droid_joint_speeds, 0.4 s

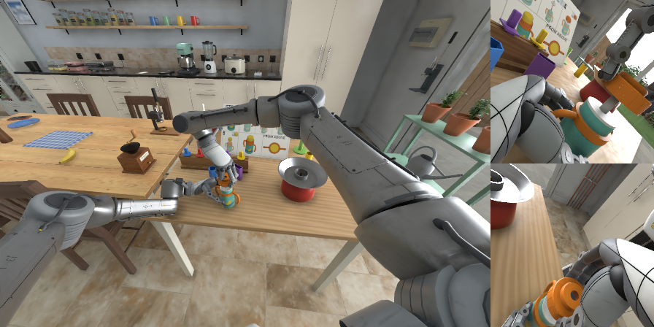R joints 96 29 -89 77 124 -108 -143, 609 -85 914, 0 0 -100, -88 -48 0, 51, tips 13 15 134, 26 83 135, 6 83 135, -11 47 61. L joints 72 28 -112 63 31 52 122, 615 -82 814, -68 -69 -25, -71 71 -1, 54, tips 12 -12 134, 25 -82 135, 7 -83 135, -11 -81 131. Torso joints 646. Base. Head -17 38. Camera 140 -24 1357, 75 -22 -62, -28 -96 0

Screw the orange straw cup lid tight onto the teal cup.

[-0.06, -0.04, -0.05, -0.02, -0.06, 0.07, -0.04, 0.65, 0.000, -0.006, 0.002, -0.001, 0.003, 0.000, 0.000, 0.003, 0.000, 0.000, 0.000, 0.000, 0.00, 0.00, 0.00, 0.00, 0.00, 0.00, 0.00, 0.62, 0.000, 0.000, 0.000, 0.000, 0.000, 0.000, 0.000, 0.000, 0.000, 0.000, 0.000, 0.000, -0.001, 0.000, 0.000, 0.000, 0.00, 0.00]
